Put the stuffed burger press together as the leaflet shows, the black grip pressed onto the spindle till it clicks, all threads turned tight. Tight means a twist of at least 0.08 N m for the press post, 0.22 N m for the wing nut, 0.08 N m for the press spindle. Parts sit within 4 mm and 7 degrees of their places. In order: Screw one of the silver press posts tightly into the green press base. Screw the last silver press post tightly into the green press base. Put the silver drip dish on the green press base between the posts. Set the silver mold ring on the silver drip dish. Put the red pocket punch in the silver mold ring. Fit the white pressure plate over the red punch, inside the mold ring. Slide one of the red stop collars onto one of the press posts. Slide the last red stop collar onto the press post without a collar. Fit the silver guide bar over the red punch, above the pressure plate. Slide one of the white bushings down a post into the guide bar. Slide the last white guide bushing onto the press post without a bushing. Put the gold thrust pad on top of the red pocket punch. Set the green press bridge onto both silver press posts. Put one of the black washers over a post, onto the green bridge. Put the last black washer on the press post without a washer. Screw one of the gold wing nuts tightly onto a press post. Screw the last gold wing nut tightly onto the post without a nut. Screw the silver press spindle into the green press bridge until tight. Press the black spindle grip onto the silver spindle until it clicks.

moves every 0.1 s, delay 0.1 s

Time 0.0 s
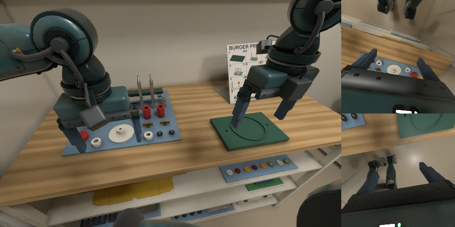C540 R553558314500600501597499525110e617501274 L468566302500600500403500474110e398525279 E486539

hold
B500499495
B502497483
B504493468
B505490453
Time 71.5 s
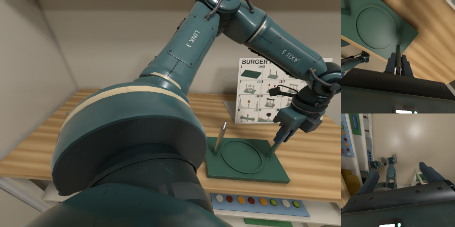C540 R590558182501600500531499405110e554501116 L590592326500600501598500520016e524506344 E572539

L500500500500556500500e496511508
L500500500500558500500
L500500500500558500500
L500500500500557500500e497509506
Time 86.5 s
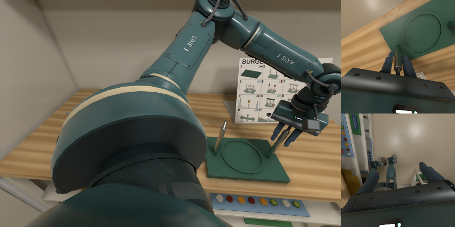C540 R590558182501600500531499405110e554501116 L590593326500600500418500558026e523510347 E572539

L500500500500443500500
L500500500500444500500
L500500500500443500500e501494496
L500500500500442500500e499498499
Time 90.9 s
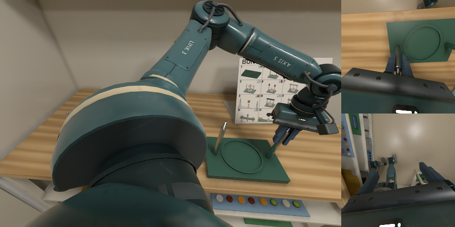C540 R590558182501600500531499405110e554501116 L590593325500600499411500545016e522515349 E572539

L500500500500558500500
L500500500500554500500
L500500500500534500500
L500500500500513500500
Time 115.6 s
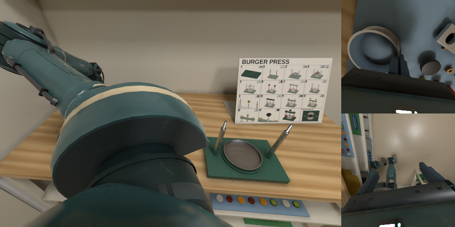C540 R590558182501600500531499405110e554501116 L419615391501600500598499521004e426522326 E572539

L500485500
L500481500
L500484500
L500488500e498498496
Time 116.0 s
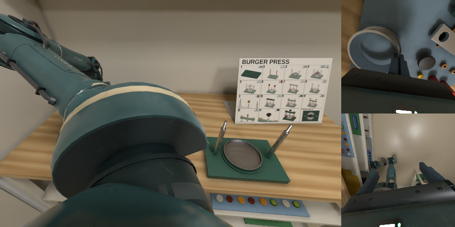C540 R590558182501600500531499405110e554501116 L419608391501600501598499521004e426519325 E572539

L500494500e498500496
Le500499500
hold
hold
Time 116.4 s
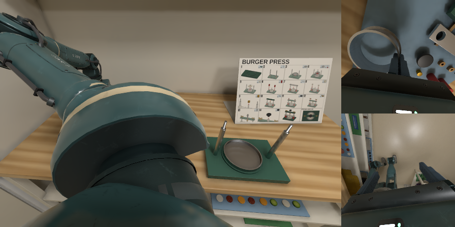C540 R590558182501600500531499405110e554501116 L419606391502600500598498521004e426518324 E572539

hold
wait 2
L503488498500501501500
L508475496500504501500
L519468491500509500500
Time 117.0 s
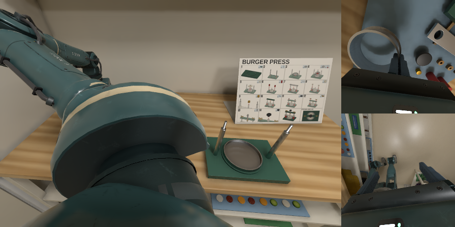C540 R590558182501600500531499405110e554501116 L420603390501600501598499520004e426517323 E572539

L531467487499514500500
L540472485499518500500
L544478484499520500500
L535486487500516500500
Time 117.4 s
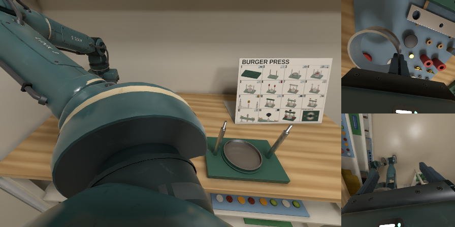C540 R590558182501600500531499405110e554501116 L435589385501600500600499497004e428506317 E572539

L525492492500511499500
L522495494499509499500e490513495
L520495494499508500500e479532493
L522493494500509500500e485526496
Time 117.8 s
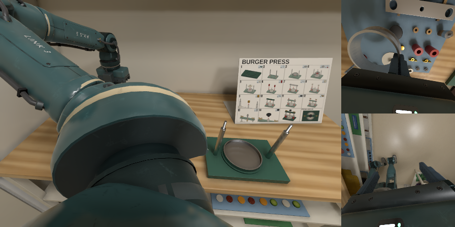C540 R590558182501600500531499405110e554501116 L447586381501600500598499479004e427504314 E572539

L533491490500515500500e497507500
L545489486500520500500e503497504
L549488484500521500500e506495508
L549488483499522500500e507496511
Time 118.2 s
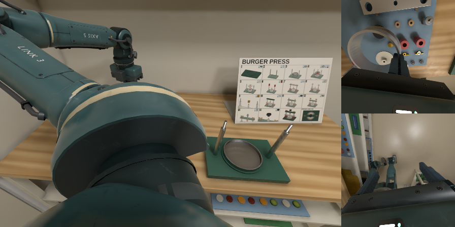C540 R590558182501600500531499405110e554501116 L463581376501600500590499456004e424510314 E572539

L548488482499522500500e508498514
L549487480500522500500
L547487479500521499500
L547488477500522499500
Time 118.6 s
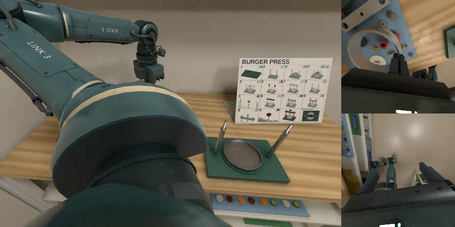C540 R590558182501600500531499405110e554501116 L484576368500600500570500428004e427509319 E572539

L546488476500522500500
L544488475499522500500
L544488473499522499500
L543488471500522500500
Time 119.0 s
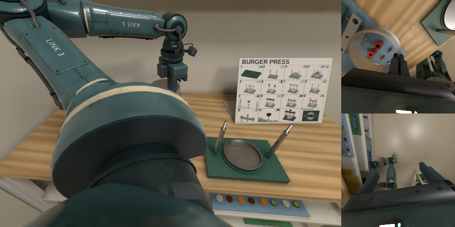C540 R590558182501600500531499405110e554501116 L504570357500600499541499409004e434509329 E572539

L542487470500522500500
L541488469499521499500
L538489470499520499500e536522535
L535490472500519500500
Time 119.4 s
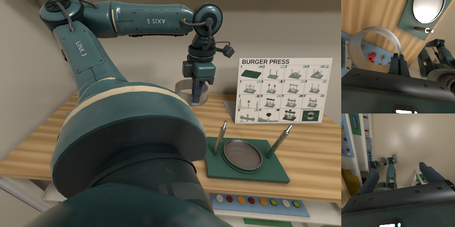C540 R590558182501600500531499405110e554501116 L522565344500600499509499400004e446513343 E572539

L530491476500516500500e541523529
L523493481500512499500e530503514
L520493484500510499500e520480502
L520492484500510499500e517463493
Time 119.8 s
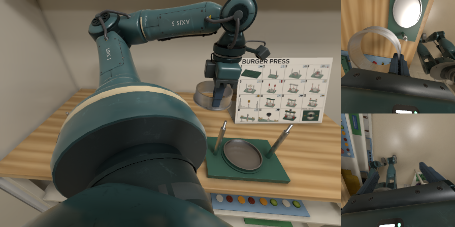C540 R590558182501600499531499405110e554501116 L534562334499600500487500401004e462521354 E572539

L526493479500514499500e524455488
L535494473500519499500e537457488
L541501469500521499500e547463488
L541512470500520499500e550472488
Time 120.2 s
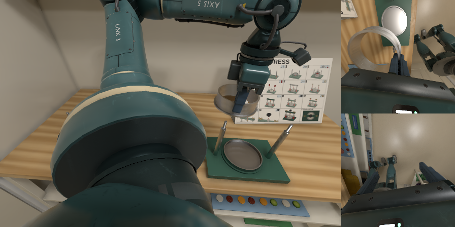C540 R590558182501600499531499405110e554501116 L547560324499600500463499407004e475503351 E572539

L532527478500516499500
L519539488500510499500
L508544495
L503543499500501499500
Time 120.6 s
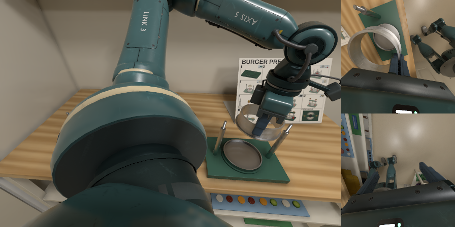C540 R590558182501600500531499405110e554501116 L558573315498600500445499416004e494496347 E572539

L501542501
L500541501
L500540500
L499540500
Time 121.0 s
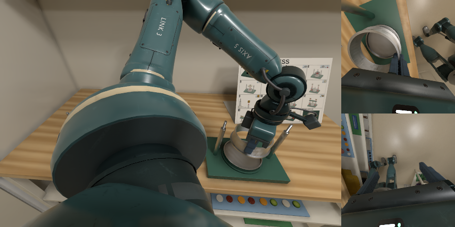C540 R590558182501600500531499405110e554501116 L559592315499600499445499417004e502499349 E572539

L499532500500500499500
L500520500
L500510500
hold
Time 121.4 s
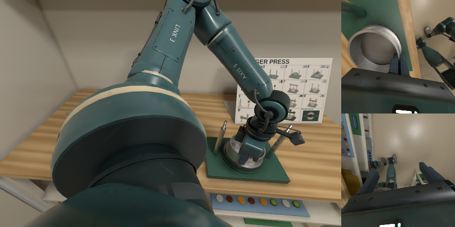C540 R590558182501600500531499405110e554501116 L559605315499600499445499417004e510503349 E572539

hold
hold
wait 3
L501500503
L501500505
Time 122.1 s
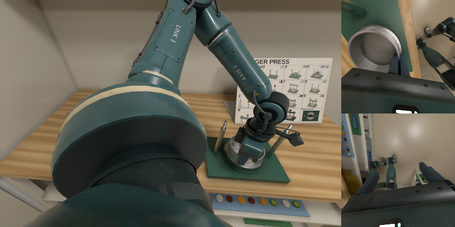C540 R590558182501600500531499405110e554501116 L559605315500600499445499417004e510504349 E572539

hold
L500501501
L500502500
L500503500
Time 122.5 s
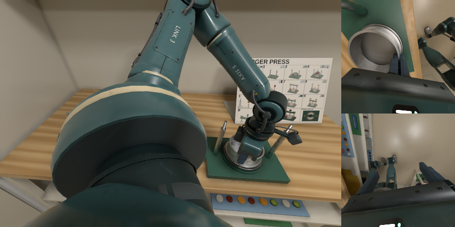C540 R590558182501600500531499405110e554501116 L559606317500600499445499417004e510504349 E572539

L500503500
L500503500
L500505500
L501507500
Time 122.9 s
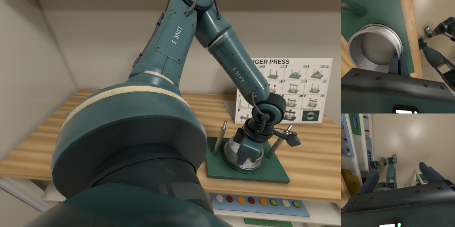C540 R590558182501600500531499405110e554501116 L559607316499600499445499417004e511505349 E572539

L501506500
L500503500
hold
hold
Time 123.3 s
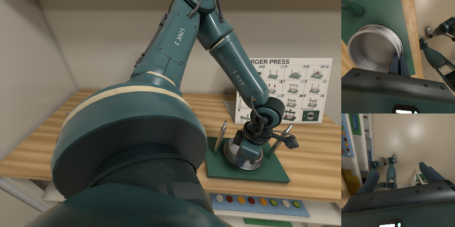C540 R590558182501600500531499405110e554501116 L559609317500600500445500417004e513505349 E572539

hold
L500501500500500500512
hold
hold
hold
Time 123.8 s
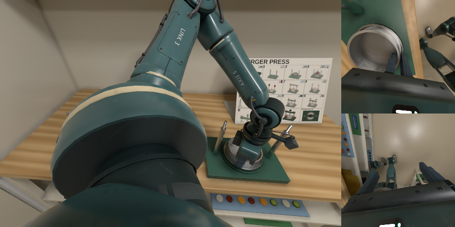C540 R590558182501600500531499405110e554501116 L559610317500600500445500417016e513505349 E572539

hold
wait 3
L500488500
L499475502500499500514
L498466509502494501500e476491502
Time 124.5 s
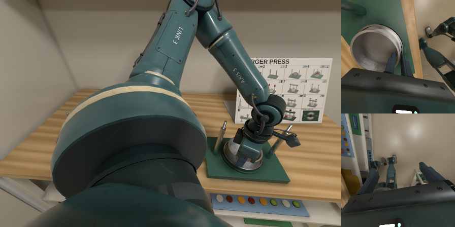C540 R590558182501600500531499405110e554501116 L559606317500600500445500416016e511505349 E572539

L497462519504489502500
L495467532506482502500
L491473543509475502500
L487478548510471502500
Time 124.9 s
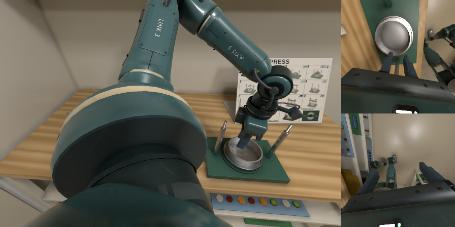C540 R590558182501600500531499405110e554501116 L557591328497600507464505407030e500500350 E572539

L486480548510471502500
L483479548510470502500
L481480545511471501500
L478480544511471500500
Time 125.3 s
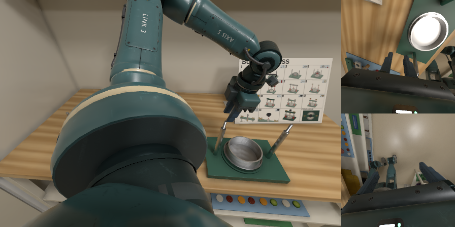C540 R590558182501600500531499405110e554501116 L550581348490598518508519402030e489497348 E572539

L475479544511470500500
L473479542510470499500
L471480540510471499500
L468480538510471499500
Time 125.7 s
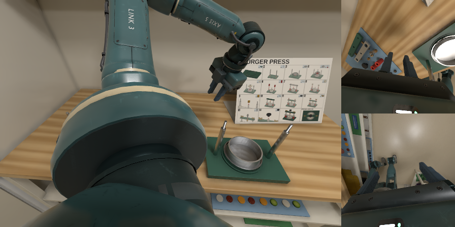C540 R590558182501600500531499405110e554501116 L539572367481595525549531419030e481494346 E572539

L466479536511470499500
L463480534511470498500
L462481531510470498500e488489487
L459481529510470498500e485495491
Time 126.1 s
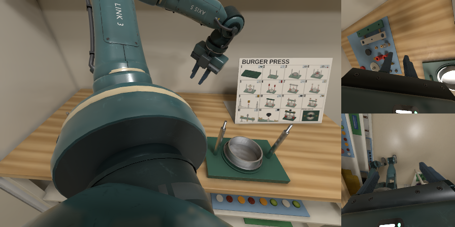C540 R590558182501600500531499405110e554501116 L524564382472592528580539454030e473491342 E572539

L458482526510470498500e481502495
L456484522510470498500e483500493
L453485520510470498500e485496490
L452485517510470498500e480502493
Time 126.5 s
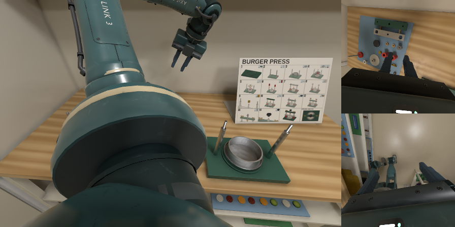C540 R590558182501600500531499405110e554501116 L505556392463589526592538501030e466490338 E572539

L451488513509470498500e480504494
L450491510509469498500
L449491507509469498500
L449493504509470499500e492493486
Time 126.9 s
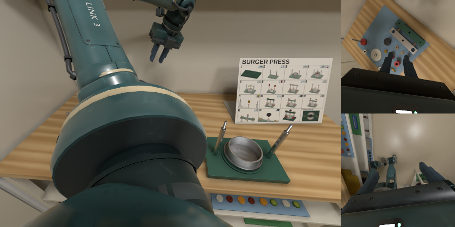C540 R590558182501600500531499405110e554501116 L483551398456588519582531548030e458490334 E572539

L448496501508470499500e494493487
L448498497508470499500
L450500494507470499500
L450503491507470500500
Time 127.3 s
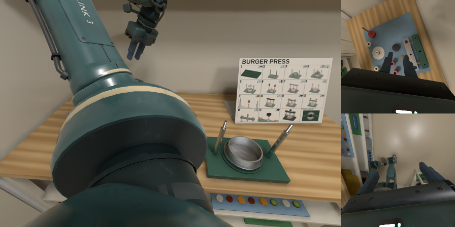C540 R590558182501600500531499405110e554501116 L460550397452587508552521583030e454488328 E572539

L450506488506470500500
L451507485506471501500
L453509482505471501500
L455513479505471501500
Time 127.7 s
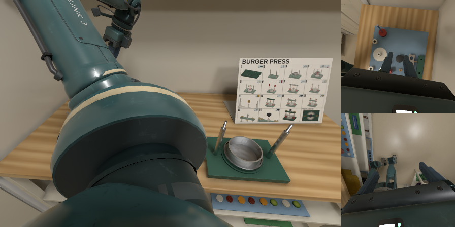C540 R590558182501600500531499405110e554501116 L437553391452587493509513599030e449488325 E572539

L457515478504471502500e487506495
L459517475503472503500
L461519473503473503500
L463521472502473503500
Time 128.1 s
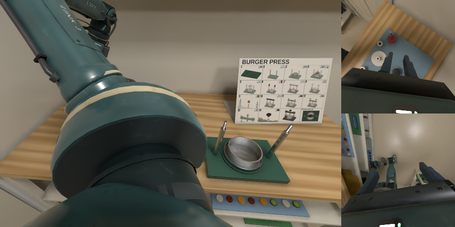C540 R590558182501600500531499405110e554501116 L418560381456587477465507593030e444490322 E572539

L466523471501473504500
L469526470500474504500e488512500
L471528469500476504500e487514500
L476531472500479504500e489515502
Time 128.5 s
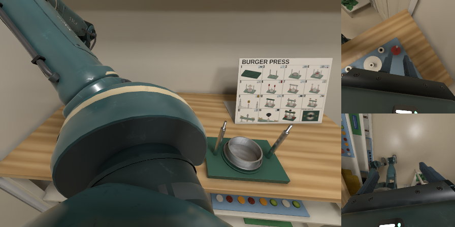C540 R590558182501600500531499405110e554501116 L404572367464585461430503571030e439494321 E572539

L481532477499483504500e491516505
L490527487499490503500e493513506
L497518496
L500510499
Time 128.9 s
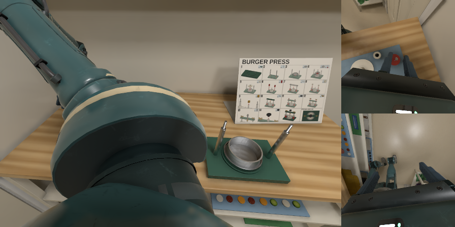C540 R590558182501600500531499405110e554501116 L397584359470583453416500555030e435501323 E572539

L500503500500500500500
hold
L500499500
hold
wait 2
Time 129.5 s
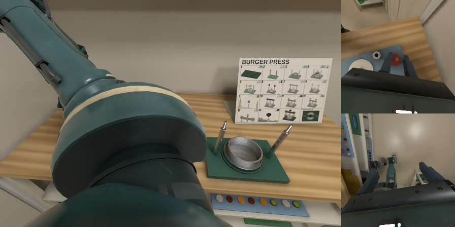C540 R590558182501600500531499405110e554501116 L397586359470583453416500555030e434502324 E572539

L500506500
L500512500
L500517500
L500520500
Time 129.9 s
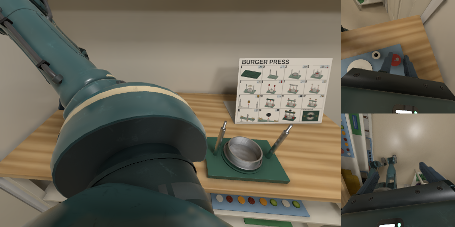C540 R590558182501600500531499405110e554501116 L397589359470583453416500554030e434503324 E572539

L500522500
L500520500
L500515500
L500509500
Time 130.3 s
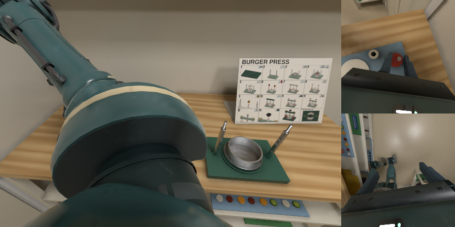C540 R590558182501600500531499405110e554501116 L397598359470583453416500554030e433508327 E572539

L500504500
hold
hold
L500500500500500500470
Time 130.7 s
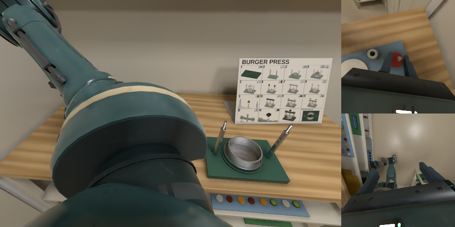C540 R590558182501600500531499405110e554501116 L397600359470583453416500554030e433509328 E572539

hold
hold
hold
hold
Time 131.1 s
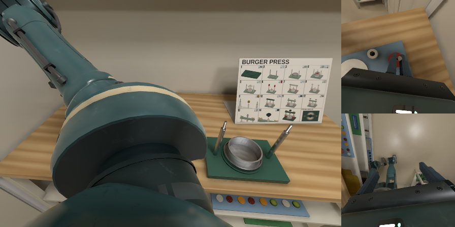C540 R590558182501600500531499405110e554501116 L397600359470583453416500554010e433509328 E572539

hold
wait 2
L500495500e498500497
L500490500
L500485500
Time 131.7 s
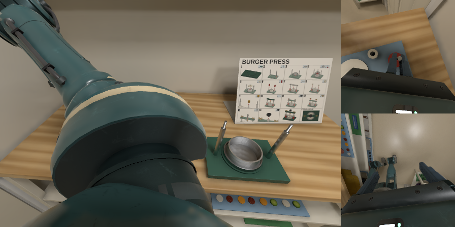C540 R590558182501600500531499405110e554501116 L397598359470583453416500555009e433508327 E572539

L500482500
L500484500
L500489500
L500494500
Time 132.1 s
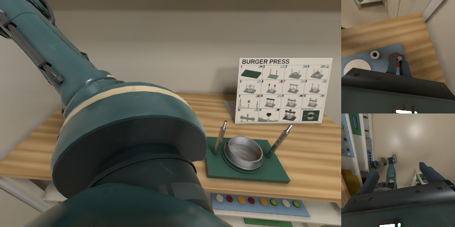C540 R590558182501600500531499405110e554501116 L397591359470583453416500555009e434505325 E572539

hold
hold
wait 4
L503489500500501500500
L509477501500504500500
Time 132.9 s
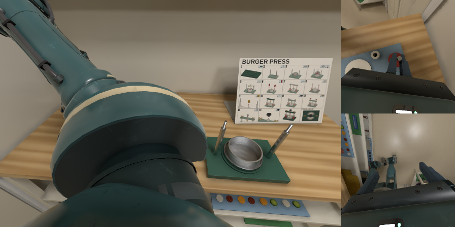C540 R590558182501600500531499405110e554501116 L397590359470583453416500555009e434504325 E572539

L521472503500510500500e508478489
L534474508500516500500e512476489
L541482514500518500500e515480496
L544490519499519500500e515487503
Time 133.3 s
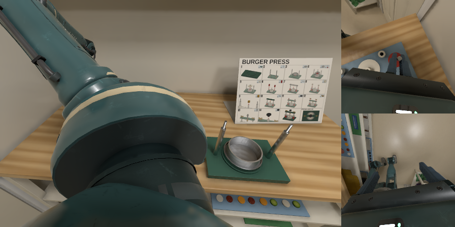C540 R590558182501600500531499405110e554501116 L406580361463583459425499567009e438495321 E572539

L545495522499520500500e514492508
L546498524500520500500e514495511
L545499525500519499500e513499513
L544500526500518499500e513502515
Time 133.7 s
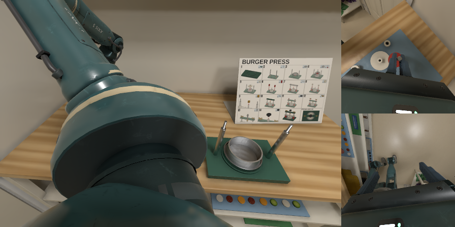C540 R590558182501600500531499405110e554501116 L426577370451583472449499586009e445491324 E572539

L544501526500519500500e513503516
L544500525500519500500
L545500524500519500500
L546500523500520500500
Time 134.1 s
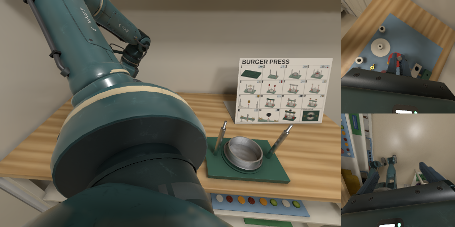C540 R590558182501600500531499405110e554501116 L446576382445583487476500597009e451492331 E572539

L548500521500521499500
L549500518500521499500
L550500514500522500500e511509514
L550500510500523500500
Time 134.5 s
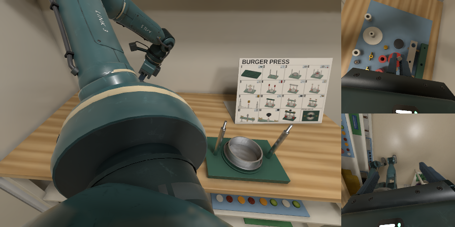C540 R590558182501600500531499405110e554501116 L467576391444583504507500600009e458494338 E572539

L552501505500524499500
L552501498500525499500
L550500490500525500500
L548500484500524500500
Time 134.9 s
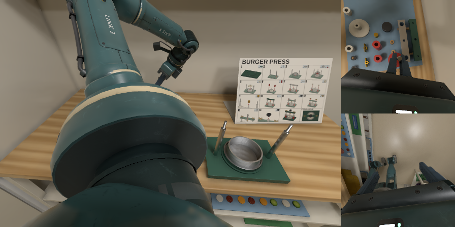C540 R590558182501600500531499405110e554501116 L490576394449583524543500590009e462497343 E572539

L547500478500524500500
L544500473500523499500
L541500469500522499500
L538500466500521500500
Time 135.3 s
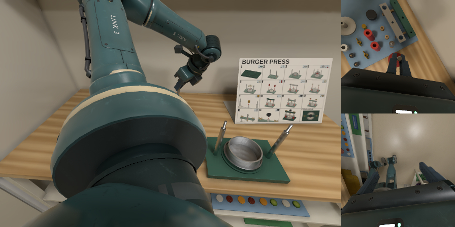C540 R590558182501600500531499405110e554501116 L510576384461582542573499568009e467498345 E572539

L536500464499520500500
L536501462499520500500
L534501461500519500500
L533500460500519500500e526494500
